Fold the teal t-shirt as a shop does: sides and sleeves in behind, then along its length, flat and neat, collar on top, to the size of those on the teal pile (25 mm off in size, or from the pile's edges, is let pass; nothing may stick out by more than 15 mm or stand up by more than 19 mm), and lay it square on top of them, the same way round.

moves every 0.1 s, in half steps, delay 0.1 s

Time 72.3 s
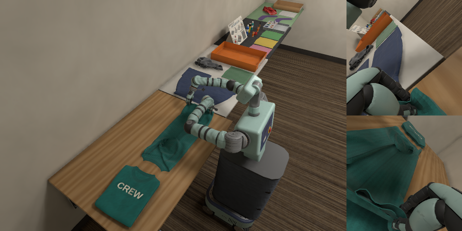C542 R535799616500600500433500426000t513532605i518544605m505545605e620758622 L577799589500600500456500410000t512471604i518459605m503459607e529759505

R485452471 L484454474
R484454470 L483452472
R484454470 L482454471
R484456470e478472492 L482456468
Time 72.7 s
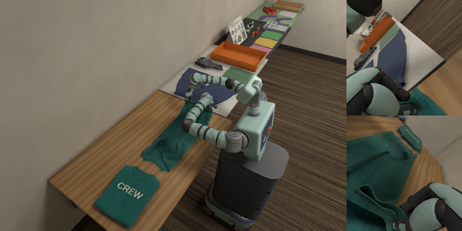C542 R531789610500600500433500426000t513532605i518544605m505545605e617753621 L573790583500600500456500410000t512471604i518459605m503459607e524753500

R481458469 L482458468
R481458469 L480460468
R480460465 L478460466
R479462463 L480462465
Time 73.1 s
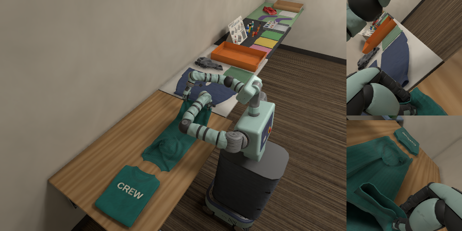C542 R527781603500600500433500426000t513532605i518544605m505545605e612748619 L568781576500600500456500410000t512471604i518459605m503459607e520747494

R479464463 L479466463
R477466462 L477468462
R479470463 L479470463
R481474467 L480474468
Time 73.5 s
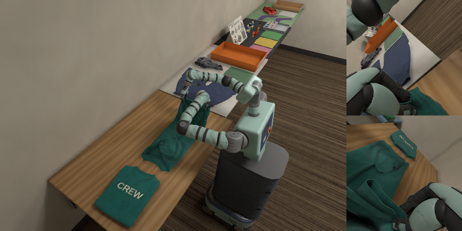C542 R521774596500600500433500426000t513532605i518544605m505545605e606744615 L563774569500600501456500410000t512471604i518459605m503459607e516743486

R487478474 L486478476
R491484482 L492484483
R498492491 L495492491
R502496496
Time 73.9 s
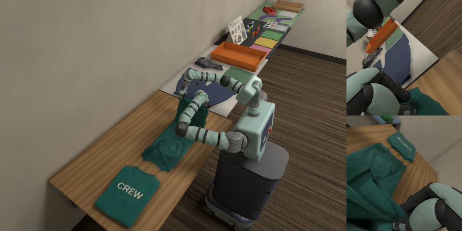C542 R519771592500600500433500426000t513532605i518544605m505545605e604742613 L560771565500600500456500410000t512471604i518459605m503459607e515741482

R502496499
hold
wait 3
L504498499
hold
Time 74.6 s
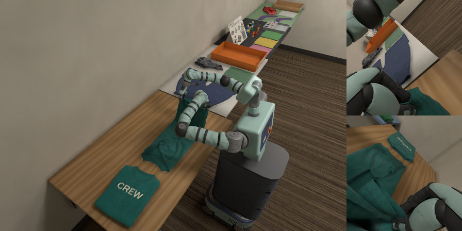C542 R519771592500600500433500426000t513532605i518544605m505545605e604742613 L561771565500600500456500410000t512471604i518459605m503459607e515741482

hold
L502496499
hold
B500502500
B500510500
B500520500
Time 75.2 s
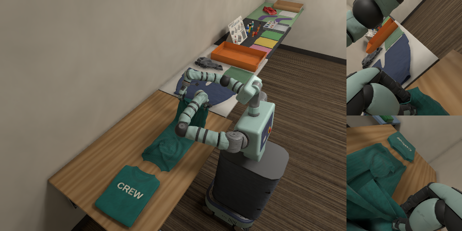C542 R519771592500600499433499426000t513532605i518544605m505545605e603742611 L561771565500600500456500410000t512471604i518459605m503459607e514741480

B500531500
B500540500
B500548500
B500555500
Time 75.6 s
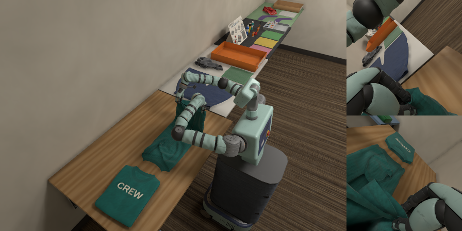C542 R510771579500600500433500426000t513532605i518544605m505545605e593742597 L552771552500600500456500410000t512471604i518459605m503459607e504741466

B499560500
B499564500
B500566500
B500566500
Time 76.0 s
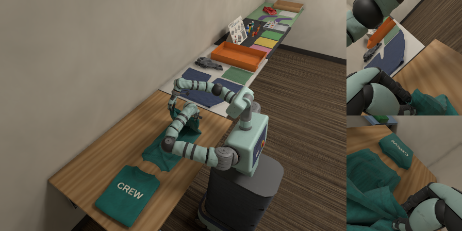C542 R495771557500600500433500426000t513532605i518544605m505545605e578742574 L537771530500600500456500410000t512471604i518459605m503459607e488741443

B499564501
B499560501
B500555500
B500548500
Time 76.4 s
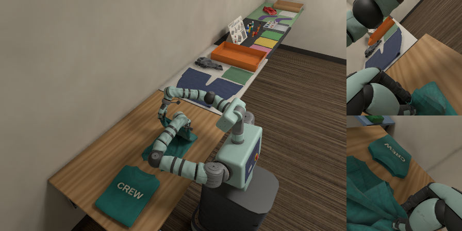C542 R479771533500600500433500426000t513532605i518544605m505545605e562742552 L521771506500600500456500410000t512471604i518459605m503459607e474741421

B500540500
B500531500
B500521500
B500511500
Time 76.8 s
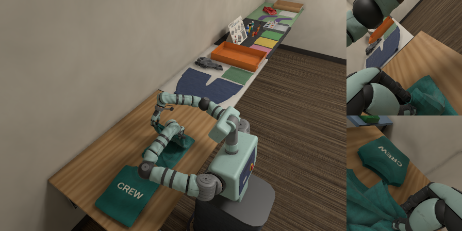C542 R469771519500600500433500426000t513532605i518544605m505545605e555742541 L511771492500600500456501410000t512471604i518459605m503459607e466741410

hold
hold
hold
hold
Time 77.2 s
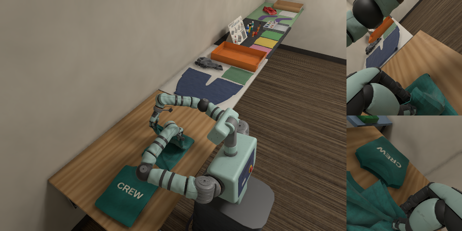C542 R469771519500600499433500426000t513532605i518544605m505545605e554742540 L511771492500600500456500410000t512471604i518459605m503459607e465741409

hold
hold
hold
hold
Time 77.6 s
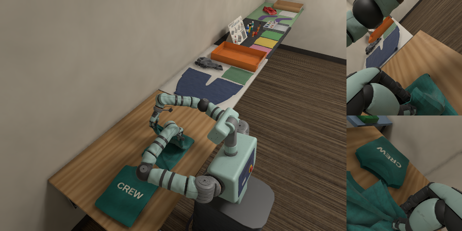C542 R469771518500600500433500426000t513532605i518544605m505545605e554742540 L511771492500600500456500410000t512471604i518459605m503459607e465741409

hold
hold
R501500494 L498500494
R497506490 L494504489
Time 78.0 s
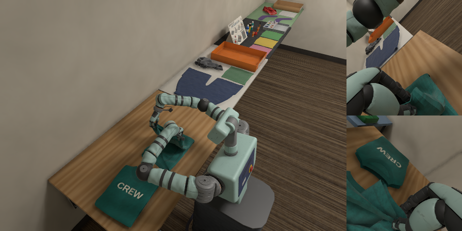C542 R469771519500600500433500426000t513532605i518544605m505545605e554742540 L511771492500600500456500410000t512471604i518459605m503459607e465742408

R492510483 L492510483
R488512479 L488514479
R486516476 L486516476
R485520471 L483520472
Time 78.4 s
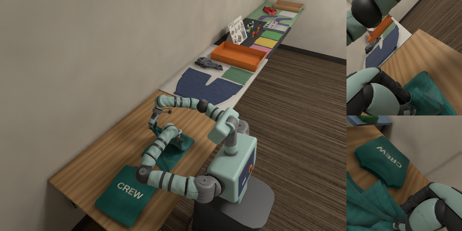C542 R466774515500600500433500426000t513532605i518544605m505545605e551744537 L508775488500600500456500410000t512471604i518459605m503459607e463744403

R485522471 L482522471
R485522471 L482522471
R484524474 L483522472
R484524474 L484524474
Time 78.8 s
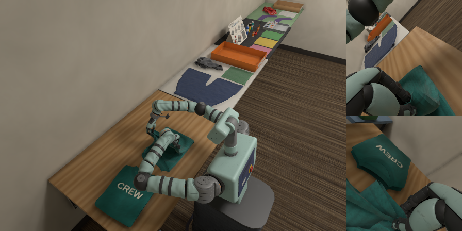C542 R462780509500600500433500426000t513532605i518544605m505545605e547747533 L504780482500600500456500410000t512471604i518459605m503459607e462748396

R486526473501500502500 L483526475
R486526476 L486528476
R487526477 L486528476
R490528477 L485528478
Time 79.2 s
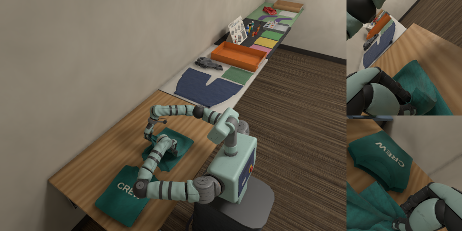C542 R458787504500600500433500426000t513532605i518544605m505545605e544750529 L500787477500600500456500410000t512471604i518459605m503459607e462753388

R488528479 L485528478
R488528479 L488530479
R491530479 L488532479
R491532482 L489532480
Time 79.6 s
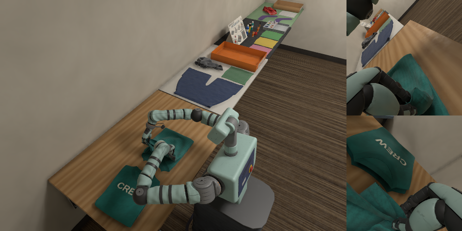C542 R455794499500600500433500426000t513532605i518544605m505545605e541754525 L497794472500600500456500410000t512471604i518459605m503459607e463757382

R491532482 L489532483
R492532483 L489532483
R493532485 L490534485
R494532487 L492534486
